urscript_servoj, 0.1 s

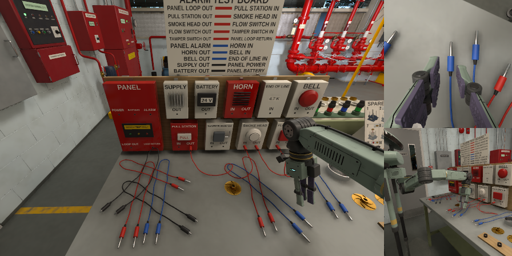R joints 68 109 -98 93 101 -105 161, 653 -270 80, -31 -26 -91, -64 77 0, 24. Torso joints 597. Base. Camera 243 22 568, 82 20 -53, 24 -97 0
servoj([1.1929, 1.8959, -1.7103, 1.6146, 1.7570, -1.8243, 2.8127])
rq_move(205)
set_torso([0.597])
set_base([0.000, 0.000, 0.0000])

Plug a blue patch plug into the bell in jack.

servoj([1.2111, 1.8699, -1.7279, 1.6417, 1.7519, -1.7970, 2.8684])
set_base([0.000, 0.000, 0.0001])
